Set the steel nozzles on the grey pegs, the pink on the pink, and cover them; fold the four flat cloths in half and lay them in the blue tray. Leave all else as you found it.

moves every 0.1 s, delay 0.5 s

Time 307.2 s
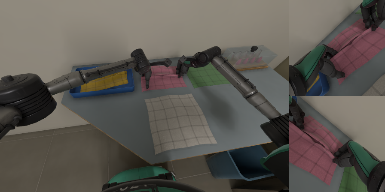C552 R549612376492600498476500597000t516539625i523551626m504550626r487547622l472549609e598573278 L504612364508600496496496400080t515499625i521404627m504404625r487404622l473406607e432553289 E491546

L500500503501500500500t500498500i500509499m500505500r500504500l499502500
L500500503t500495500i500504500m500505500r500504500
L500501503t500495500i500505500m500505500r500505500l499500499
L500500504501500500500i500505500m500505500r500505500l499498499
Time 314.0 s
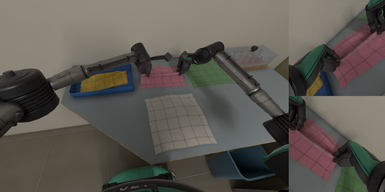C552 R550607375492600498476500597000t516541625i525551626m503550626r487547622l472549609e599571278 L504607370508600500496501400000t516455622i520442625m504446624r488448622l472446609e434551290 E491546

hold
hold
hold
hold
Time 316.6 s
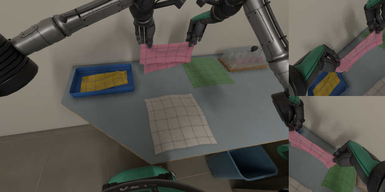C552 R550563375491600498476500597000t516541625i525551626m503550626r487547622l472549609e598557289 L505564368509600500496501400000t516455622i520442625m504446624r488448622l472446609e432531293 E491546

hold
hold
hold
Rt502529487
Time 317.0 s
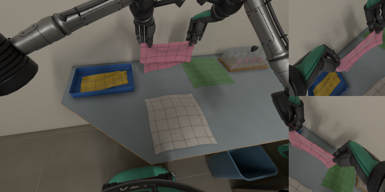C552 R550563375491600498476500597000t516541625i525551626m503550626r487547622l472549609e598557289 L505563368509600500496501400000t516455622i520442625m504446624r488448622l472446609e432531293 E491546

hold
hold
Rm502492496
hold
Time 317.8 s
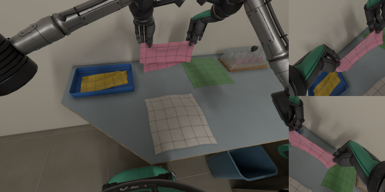C552 R550563375491600498476500597000t516541625i525552626m503550626r487547622l472549609e598557290 L504563368509600500496501400000t516455622i520442625m504446624r488448622l472446609e432531293 E491546

hold
hold
hold
hold
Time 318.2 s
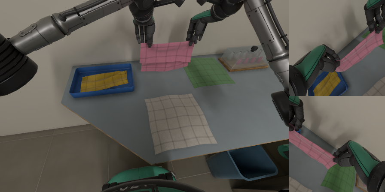C552 R550563375491600498476500597000t516542625i525552626m505550626r487547622l472549609e598557290 L504563368509600500496501400000t516455622i520442625m504446624r488448622l472446609e432531293 E491546

hold
hold
hold
hold
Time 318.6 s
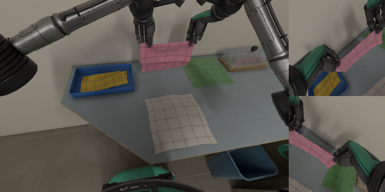C552 R550563375491600498476500597000t516542625i525552626m505550626r487547622l472549609e598557290 L504563368509600500496501400000t516455622i520442625m504446624r488448622l472446609e432531293 E491546

hold
hold
hold
hold
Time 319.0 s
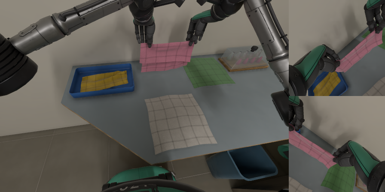C552 R550563375491600498476500597000t516542625i525552626m505550626r487547622l472549609e598557290 L504563368509600500496501400000t516455622i520442625m504446624r488448622l472446609e432531293 E491546

hold
hold
hold
hold
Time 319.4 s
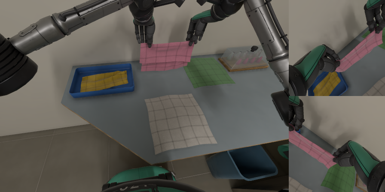C552 R550563375491600498476500597000t516542625i525552626m505550626r487547622l472549609e598557290 L504563368509600500496501400000t516455622i520442625m504446624r488448622l472446609e432531293 E491546

hold
hold
R494499498 L495499498
R488499496 L488499496
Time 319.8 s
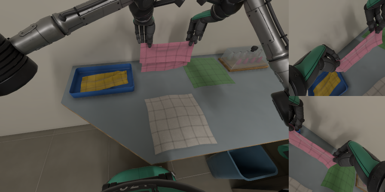C552 R550563375491600498476500597000t516542625i525552626m505550626r487547622l472549609e598557290 L504563368509600500496501400000t516455622i520442625m504446624r488448622l472446609e432531293 E491546

R480498493 L480499494500499500500
R474498492500499500500 L474498492
R470497491 L471498490500499500500
R468497491500498500500 L469498490500499500500e470500490
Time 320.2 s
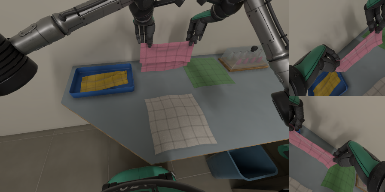C552 R549563375491600498476500597000t516542625i525552626m505550626r487547622l472549609e598557290 L504563368509600500496501400000t516455622i520442625m504446624r488448622l472446609e432531293 E491546

R468498490 L468498490
R468498490500498500500 L468497490499499500500
R468498490 L468498489499498500500
R467497490500498500500 L468497490
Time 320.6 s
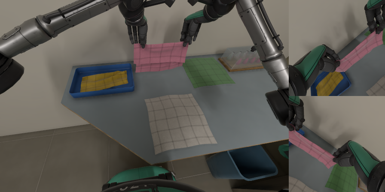C552 R540562372491600498475499597000t516542625i525552626m505550626r487547622l472549609e594558292 L495562365509600501498501400000t516455622i520442625m504446624r488448622l472446609e422532290 E491546

R467498490 L468497490500499500500
R468498490500499500500 L468498490500499500500
R468499490500499500500 L468499490e476499483
R467499490 L468499490499499500500e477498482
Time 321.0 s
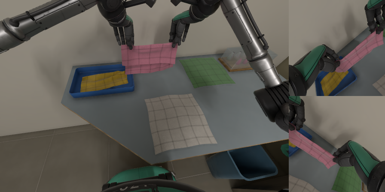C552 R528561369491600498473499596000t516542625i525552626m505550626r487547622l472549609e590559294 L483562362509600501499501400000t516455622i520442625m504446624r488448622l472446609e413533287 E491546

R467500491 L467499490e477499481
R468501491 L467501491e478501480
R468502491 L467502491
R467501491 L468501491
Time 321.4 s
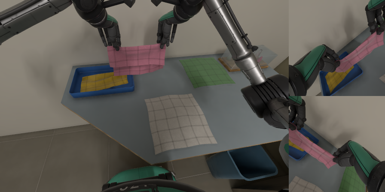C552 R514561364492600498471500596000t516542625i525552626m505550626r487547622l472549609e582560299 L469561357509600501501501400000t516455622i520442625m504446624r488448622l472446609e400534279 E491546

R467502491 L468502491
R468502491e480497506 L468501491
R468502491 L467502491
R468502492 L467502491
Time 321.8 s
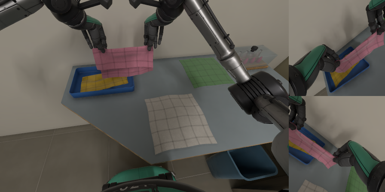C552 R501561360492600498471500596000t516542625i525552626m505550626r487547622l472549609e574560301 L456561353509600501502501400000t516455622i520442625m504446624r488448622l472446609e391534271 E491546

R468502491 L468502491
R469503491 L469502491
R473505492 L474505492
R479508494 L479508494
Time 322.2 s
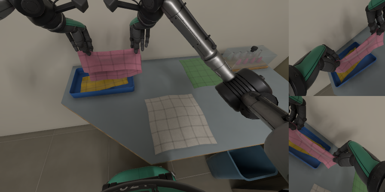C552 R489562357492600498471500596000t516542625i525552626m505550626r487547622l472549609e567559303 L444562350509600501502501400000t516455622i520442625m504446624r488448622l472446609e386535264 E491546

R487512496 L487512496
R493516498 L493516498
R498517499 L497517499
R499516499 L499516499
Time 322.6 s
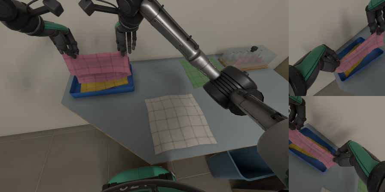C552 R475563353492600498471500596000t516542625i525552626m505550626r487547622l472549609e556559305 L430564346509600501502501400000t516455622i520442625m504446624r488448622l472446609e379535253 E491546

R500513499 L500513499
R500510499 L500509500
R501506500 L500505500
R501502500
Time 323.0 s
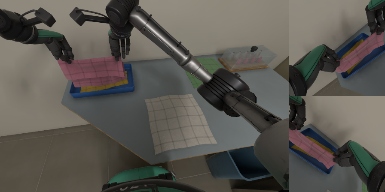C552 R471569352491600498471500596000t516542625i525552626m505550626r487547622l472549609e554561304 L426570345509600501502500400000t516455622i520442625m504446624r488448622l472446609e377537249 E491546

hold
hold
hold
hold
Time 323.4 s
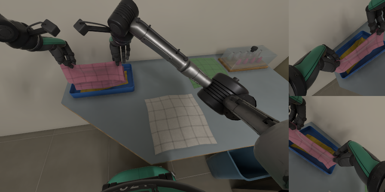C552 R471574352491600498471500596000t516542625i525552626m505550626r487547622l472549609e555563303 L426574345509600501502500400000t516455622i520442625m504446624r488448622l472446609e377538249 E491546

R501499500
hold
hold
R500499499
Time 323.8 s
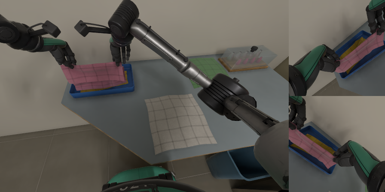C552 R471574352491600498471500596000t516542625i525552626m505550626r487547622l472549609e555563303 L426574345509600501502501400000t516455622i520442625m504446624r488448622l472446609e377538249 E491546

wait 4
R500502500 L501502499
R500505500 L501505500
R500508500 L500508500e499499499
R500510501 L499509501
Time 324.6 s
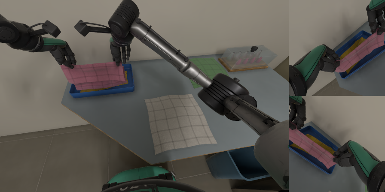C552 R471573352491600498471500596000t516542625i525552626m505550626r487547622l472549609e555563303 L426574345509600501502501400000t516455622i520442625m504446624r488448622l472446609e377538249 E491546

R500511503e503501499 L499510503
R500511505 L499511505
R499510507 L499511507
R499511507 L499511507
R499509508 L499509508
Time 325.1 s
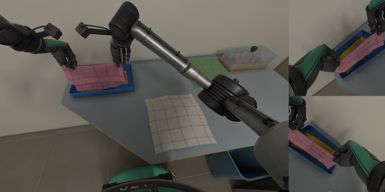C552 R471575352491600498471499596000t516542625i525552626m505550626r487547622l472549609e555564302 L426576345509600501502500400000t516455622i520442625m504446624r488448622l472446609e377538248 E491546

R499510508 L499510508
R499510507 L499511507
R499511506 L500511506
R500511504 L500511504
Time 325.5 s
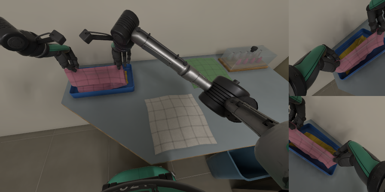C552 R471580354491600498471500596000t516542625i525552626m505550626r487547622l472549609e556565302 L426580347509600500502500400000t516455622i520442625m504446624r488448622l472446609e378539249 E491546

R500512502 L500511502
R500512501 L499512501
R500511500 L500511500
R500509500 L500509500
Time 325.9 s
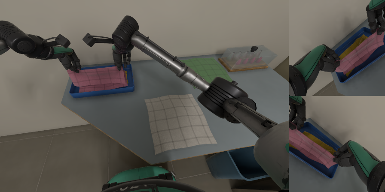C552 R470584357491600498471500596000t516542625i525552626m505550626r487547622l472549609e555566301 L425585350509600500502500400000t516455622i520442625m504446624r488448622l472446609e379541252 E491546

R501507500 L500506500
L500503500
hold
hold
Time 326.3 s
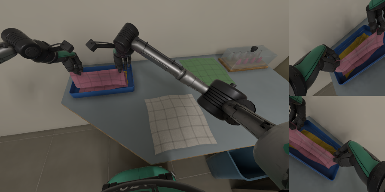C552 R470589358491600498471500596000t516542625i525552626m505550626r487547622l472549609e556568300 L425590351509600501502500400000t516455622i520442625m504446624r488448622l472446609e379543252 E491546

hold
hold
hold
hold
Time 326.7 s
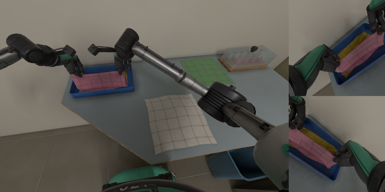C552 R470592359491600498471500596000t516542625i525552626m505550626r487547622l472549609e556569300 L425592351509600501502500400000t516455622i520442625m504446624r488448622l472446609e380543252 E491546

hold
hold
hold
R500502500 L500502501
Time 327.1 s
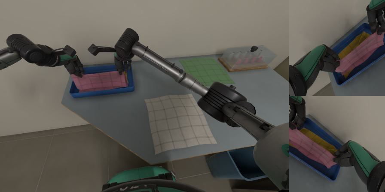C552 R470592359491600498471500596000t516542625i525552626m505550626r487547622l472549609e556569300 L425592351509600501502501400000t516455622i520442625m504446624r488448622l472446609e380543252 E491546

R499504502 L500504502
R499507504 L500507503
R499509505 L499509505
R500510506 L499510507
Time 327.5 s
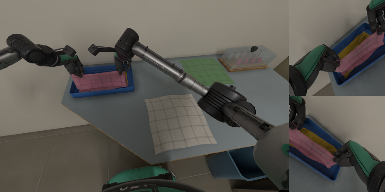C552 R470592359491600498471500596000t516542625i525552626m505550626r487547622l472549609e556569300 L425592351509600501502501400000t516455622i520442625m504446624r488448622l472446609e380543252 E491546

R500510508 L499510508
R499509510 L499509509
R498509510 L498509510
R498508509 L498508510
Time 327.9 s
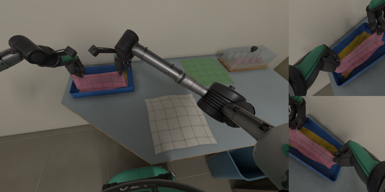C552 R470594360491600498471500596000t516542625i525552626m505550626r487547622l472549609e555569300 L425594352509600501502501400000t516455622i520442625m504446624r488448622l472446609e380544253 E491546

R499508509 L499509510
R499508510501500500500 L499509509
R499509510 L498509509
R499509510 L498508510
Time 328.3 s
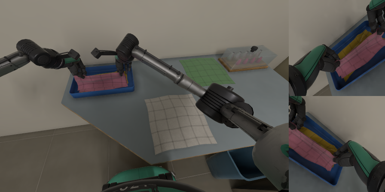C552 R470598363491600498471500596000t516542625i525552626m505550626r487547622l472549609e554569299 L425598356509600500502500400000t516455622i520442625m504446624r488448622l472446609e382546256 E491546

R499509510 L499508510
R499508510 L499508510
R499508510 L498508510
R499507509 L498507510
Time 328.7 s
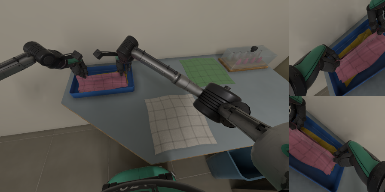C552 R469601367492600498471499596000t516542625i525552626m505550626r487547622l472549609e552569300 L424602360509600500501500400000t516455622i520442625m504446624r488448622l472446609e384548258 E491546

R499507509 L499507509
R499505508 L499505507
R499503506 L499504505
L499502503
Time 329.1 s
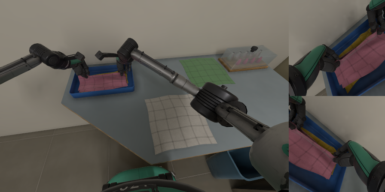C552 R468605371492600498471499596000t516542625i525552626m505550626r487547622l472549609e549569300 L423606364509600500502500400000t516455622i520442625m504446624r488448622l472446609e387549261 E491546

R500501500
hold
hold
hold
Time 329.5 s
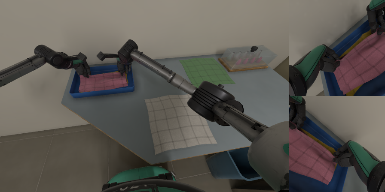C552 R468608374492600498471500596000t516542625i525552626m505550626r487547622l472549609e548568300 L423608367509600500502500400000t516455622i520442625m504446624r488448622l472446609e389550263 E491546

hold
Rt501525489i495485494m500493496r500501500l500501501 Lt502485493i500513495r500499500l500499500
Rt500512495i496493497m499500498r500506500l499506501 Lt500496498i500507497m501500500r500496500l500496500
Rt499497499i495505499m499508499r501507499l499510501 Lt499507502i500500499m500495501r500492500l501494500
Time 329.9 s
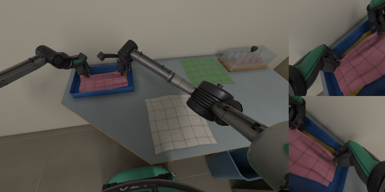C552 R468608375491600498471499596000t516542625i525552626m505550626r487547622l472549609e547568300 L423609368509600501502500400000t516455622i520442625m504446624r488448622l472446609e389551264 E491546

Rt499492500i496509500m500510500r500511500l500510500 Lt499511502i500498500m500494501r500492500l501494500
Rt501491499i498513500m500509500r500509500l500507500 Lt499512503i500497501m500495501l500494500
R500499500t500493500i499507499m500504500l501505499 Lt499507502
Rt500498500i500501499m500501500 Li500499500
Lt500499500
Rt500497500i500503500m500504500r500504500l500505500 Lt500503499i500496500m500496500r500496500l500496500
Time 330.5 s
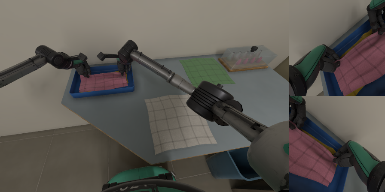C552 R468608375491600498471499596000t514540624i522554626m504555625r488553621l471556610e547568300 L423609368509600501502501400001t516458623i521442625m504443624r488443622l473442609e389551264 E491546

Rl500504500
Lt500503500
hold
Rt500496500i500504500m500504500r500504500l500504500 Lt500505500i500496500m500496500r500496500l500496500
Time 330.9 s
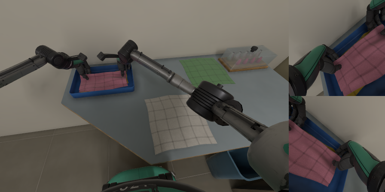C552 R468608375491600498471499596014t515532624i521562625m504561625r488561621l472562609e547568300 L423609368509600501502500400013t515468625i521439626m504439625r488439622l473437609e389551264 E491546

Rt500496500
hold
hold
Rt500496500i500503500m500504500r500504500l500504500 Lt500503500i500497500m500497500r500496500l500496500
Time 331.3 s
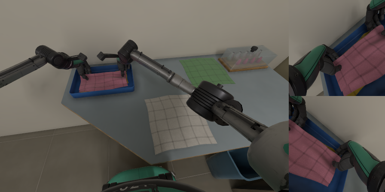C552 R468608375491600498471499596020t515530624i521565625m504564625r488565621l472567609e547568300 L423609368509600501502501400020t515470624i521436626m504436625r487435622l472433609e389551264 E491546

Lm500497500
hold
hold
R500499500 L500498500e498496500
R500497500 L500496500
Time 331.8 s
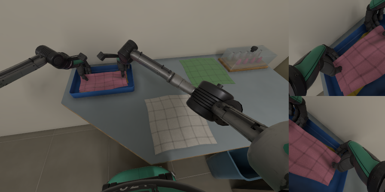C552 R468608375491600498471499596027t515526624i521568625m504568625r488569621l472570609e547568300 L423609368509600501502501400028t514475624i521432626m504432625r487431622l472429609e389551264 E491546

R500493500 L500493500
R500489500e502493503 L501490500
R500487500 L500487499
R500484500 L500484499
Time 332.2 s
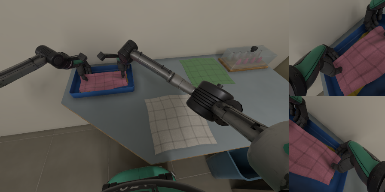C552 R468608375491600498471499596034t515522624i521571625m504571625r488572622l472574609e547568300 L423609368509600501502500400033t514477624i521429626m504429625r487428622l472426609e389551264 E491546

R500483500 L500484499
R500483500 L500484500
R500487500 L500487500
R500490500 L500489500
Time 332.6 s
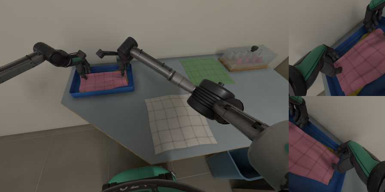C552 R468605375491600498471499596034t515522624i521571625m504572625r488572622l472574609e548566301 L423605368509600501502501400033t514477624i521429626m504429625r487428622l472426609e388548264 E491546

R500494500 L500493500
R500497499
hold
hold
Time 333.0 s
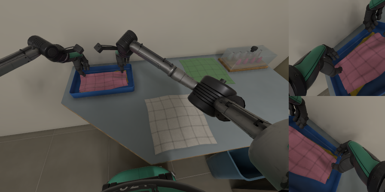C552 R468599375492600498471499596034t515522624i521571625m504572625r488572622l472574609e548564302 L423599368509600501502501400034t514477624i521429626m504429625r487428622l472426609e388547264 E491546

hold
hold
L501500496
L502501491
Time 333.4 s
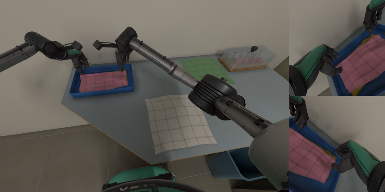C552 R468597375491600498471499596034t515522624i521571625m504572625r488572622l472574609e548564302 L423597368509600501502501400034t514477624i521429626m504429625r487428622l472426609e388546264 E491546

L502502486
R500499500 L503503482
L504504479
L505505478
L504507483500500500500
L502510488
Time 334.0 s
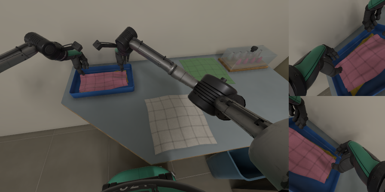C552 R468597375491600498471499596034t515522624i521571625m504572625r488572622l472574609e548564302 L423598366509600501502500400034t514477624i521429626m504429625r487428622l472426609e387546263 E491546

L501513493
L500513496
L501513499
L500513500
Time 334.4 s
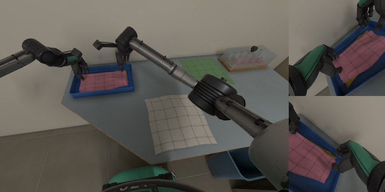C552 R468597375491600498471499596034t515522624i521571625m504572625r488572622l472574609e548564302 L425599358509600501502501400034t514477624i521429626m504429625r487428622l472426609e383546257 E491546

L500509504
L499504508
L499501510
L498500510e504498508
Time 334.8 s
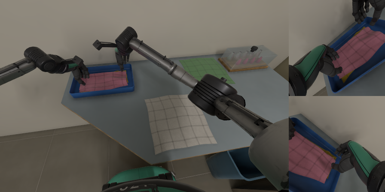C552 R468597375491600498471499596034t515522624i521571625m504572625r488572622l472574609e548564302 L425604355508600501502501400034t514477624i521429626m504429625r487428622l472426609e382548255 E491546

L498499510
L498499510
L499500510
L499500510
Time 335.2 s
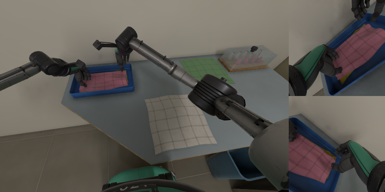C552 R468597375492600498471499596034t515522624i521571625m504572625r488572622l472574609e548564302 L425608356509600501502501400034t514477624i521429626m504429625r487428622l472426609e383549256 E491546

L499499509
L499499509
L499500508
L498500508
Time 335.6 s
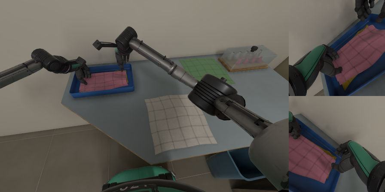C552 R468597375491600498471499596034t515522624i521571625m504572625r488572622l472574609e548564302 L424608360509600501502501400034t514477624i521429626m504429625r487428622l472426609e385549259 E491546

L499500508
L499498507
L499494505
L500489504
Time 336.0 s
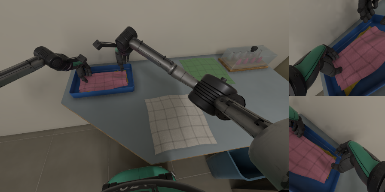C552 R468597375491600498471499596034t515522624i521571625m504572625r488572622l472574609e548564302 L424608365509600501502501400034t514477624i521429626m504429625r487428622l472426609e388550262 E491546

L500485502
L500483501
L500483500
L500485499
